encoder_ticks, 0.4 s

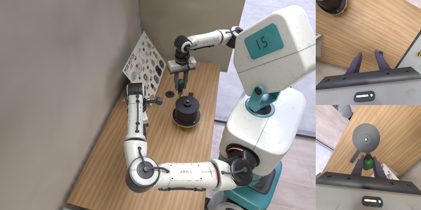R joints 108 29 -89 92 -74 99 -75, 463 -117 232, 0 0 -100, 66 75 0, 32. L joints 115 44 -99 97 109 -97 103, 460 220 226, 0 0 -100, -77 64 0, 50. Torso joints 372. Base. Camera 54 625 1052, 40 -52 -75, -82 -57 -4
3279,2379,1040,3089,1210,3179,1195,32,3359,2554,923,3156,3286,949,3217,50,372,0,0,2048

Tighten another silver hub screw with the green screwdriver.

3317,2383,986,3098,1238,3144,1775,0,3359,2553,923,3155,3286,948,3216,50,372,0,0,2048
